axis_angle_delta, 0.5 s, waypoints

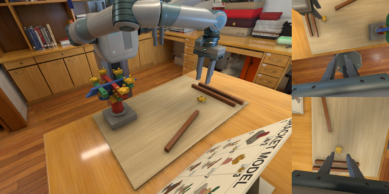R 647 164 883, -1 -1 -100, -100 8 1, 46. L 406 81 1036, 0 0 -100, -2 -100 0, 30. Base. Camera 1012 -413 1223, -70 45 -56, 58 81 -7

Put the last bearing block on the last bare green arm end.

right position: 0.8 0.8 -9.0; rotation: 0.50 -0.86 0.08 0.7
left position: 0.0 -0.3 0.0; rotation: 0.99 0.11 -0.08 0.1
base: 0.0 0.0 0.0
